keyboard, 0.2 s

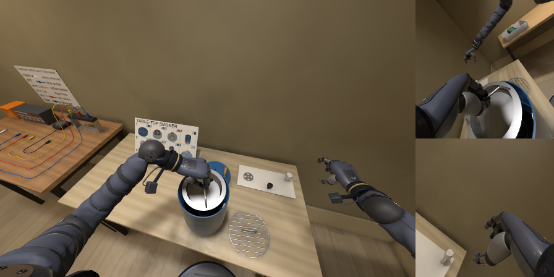R 482 500 342, 5 82 57, 8 -57 82, 42, tips 15 8 125, 15 86 125, 6 44 74, -10 40 66, -21 40 59. L -12 465 251, 26 97 -1, -97 26 3, 0, tips 15 -42 124, 20 -52 125, 5 -48 124, -13 -46 121, -27 -49 109. Base. Head 6 43. Camera 760, 0 68 74, 100 0 0

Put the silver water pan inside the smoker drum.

L> a1 f16 w1
